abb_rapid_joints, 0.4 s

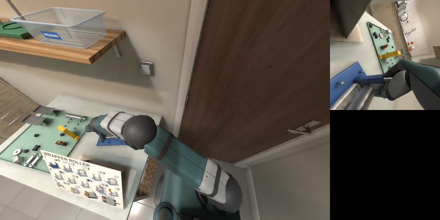R joints -75 55 74 8 -38, 256 705 119, 40 10 -91, -25 97 -1, 17, tips 15 30 125, 21 62 125, 4 63 125. Torso joints 660. Base. Camera 12 189 804, 59 13 -80, 21 -98 0
MoveAbsJ [-75.2,54.9,74.0,8.1,-37.5], vmax, fine, tool0;
g_MoveTo 16.9;
Set_thumb [15.4,30.2,125.1];
Set_index [21.2,61.6,125.4];
Set_middle [4.0,62.6,125.0];
Set_torso [660.1];
Set_base [0.0,0.0,0.0];

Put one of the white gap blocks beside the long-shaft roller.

MoveAbsJ [-75.2,56.2,73.5,7.2,-37.4], vmax, fine, tool0;
g_MoveTo 1.7;
Set_thumb [17.5,40.8,122.6];
Set_index [20.8,55.6,123.6];
Set_middle [4.1,60.8,124.3];
